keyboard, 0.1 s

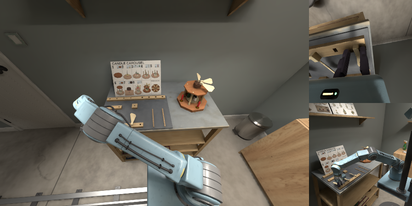R -387 615 371, 0 100 -7, -100 0 -6, 26. Base. Camera 660, 0 73 68, 100 0 0

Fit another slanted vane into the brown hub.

-
